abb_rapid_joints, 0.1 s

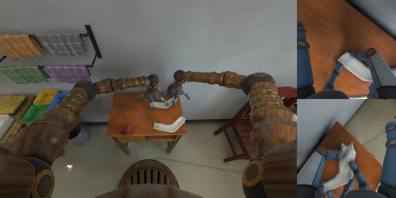R joints 38 77 -116 82 79 -64 -129, 709 -227 7, 0 0 -100, -100 2 0, 33, tips 0 -28 177, 140 0 162, 0 25 176, -141 0 162. L joints 17 65 -100 79 -114 76 54, 667 -39 8, 0 0 -100, 98 -22 0, 42, tips 0 31 179, 146 0 157, 0 -31 179, -143 0 160. Torso joints 405. Base. Head 0 55. Camera 104 -11 860, 58 0 -81, 0 -100 -1
T_ROB_R: MoveAbsJ [37.7,76.8,-115.6,82.5,78.6,-63.8,-128.5], vmax, fine, tool0;
T_ROB_R: g_MoveTo 33.3;
T_ROB_R: Set_thumb [0.0,-28.0,176.6];
T_ROB_R: Set_index [139.6,0.0,162.2];
T_ROB_R: Set_middle [0.1,24.9,175.6];
T_ROB_R: Set_ring [-140.6,-0.1,162.2];
T_ROB_L: MoveAbsJ [17.0,64.8,-100.2,78.9,-113.6,75.5,54.5], vmax, fine, tool0;
T_ROB_L: g_MoveTo 42.4;
T_ROB_L: Set_thumb [0.0,31.0,178.8];
T_ROB_L: Set_index [146.3,0.0,157.4];
T_ROB_L: Set_middle [0.0,-31.0,178.5];
T_ROB_L: Set_ring [-143.1,0.0,160.2];
Set_torso [404.9];
Set_base [0.0,0.0,0.0];
Set_head [-0.1,54.5];

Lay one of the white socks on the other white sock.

T_ROB_R: MoveAbsJ [37.7,76.7,-115.6,82.4,78.5,-63.8,-128.5], vmax, fine, tool0;
T_ROB_R: g_MoveTo 20.0;
T_ROB_R: Set_thumb [0.0,-23.1,174.7];
T_ROB_R: Set_index [131.9,0.0,167.5];
T_ROB_R: Set_middle [0.1,17.6,173.0];
T_ROB_R: Set_ring [-132.4,-0.1,168.3];
T_ROB_L: MoveAbsJ [16.9,64.7,-100.3,78.7,-113.5,75.5,54.4], vmax, fine, tool0;
T_ROB_L: g_MoveTo 34.3;
T_ROB_L: Set_thumb [0.0,26.8,178.8];
T_ROB_L: Set_index [145.8,0.0,157.0];
T_ROB_L: Set_middle [0.0,-27.6,178.5];
T_ROB_L: Set_ring [-146.5,0.0,157.1];
Set_base [0.0,0.1,0.0];
